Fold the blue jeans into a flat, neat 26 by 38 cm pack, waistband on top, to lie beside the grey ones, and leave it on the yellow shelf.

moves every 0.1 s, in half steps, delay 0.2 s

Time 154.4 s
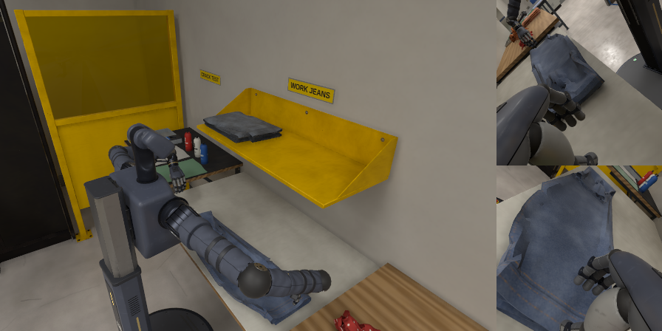C527 R544756470494599508441490580048t515515624i521578625m504579625r487579622l472581609e508672413 L399740645506599487456514589044t515482624i521424625m504424625r487423621l472421609e333675626

R495502473500504500500 L528500499500504500500 B500500509
R495500479500504500500 L523500499500504500500 B500500506
R495500482500504500500 L517500499500504500500 B500500504
R495500485 L514500499
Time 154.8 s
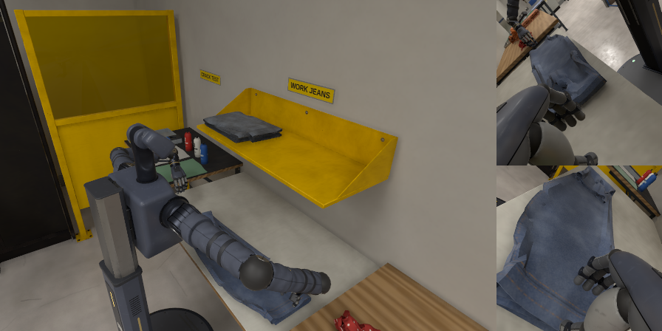C527 R544756468494599508442490581048t515515624i521578625m504579625r487579622l472581609e509666414 L401740645506599487458514589044t515482624i521424625m504424625r487423621l472421609e334678627

R497500489500502500500 L511500500501502499500
R498500493 L508500500
R498500496 L503500500500502500500
hold
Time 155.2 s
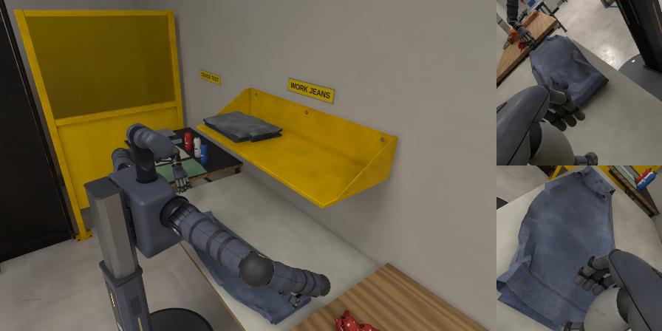C527 R543756466494599509443490582048t515515624i521578625m504579625r487579622l472581609e508664414 L403740645506599487459514590044t515482624i521424625m504424625r487423621l472421609e336679627

R500500497500502500500 L503500500
hold
hold
hold
